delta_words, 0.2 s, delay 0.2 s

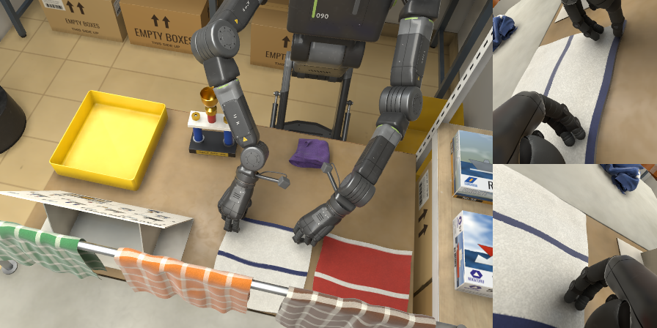R -10 1155 542, -1 100 -2, -51 -2 -86, 28, tips 15 25 124, 24 68 125, 6 68 125, -10 40 66, -22 39 59. L 186 1156 504, -2 100 -1, 89 2 46, 28, tips 15 -25 124, 23 -68 126, 6 -68 125, -10 -40 66, -21 -39 60. Base. Camera 1173, 1 84 54, 100 -1 0

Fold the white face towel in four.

R left 1 down 2 near 2 close 11t500506500i500496500m500495500r500500500l500500500 L left 1 down 2 near 1 tipaway 0 close 8t500495500i501503499m500503500r500500500l500500500 B500500500
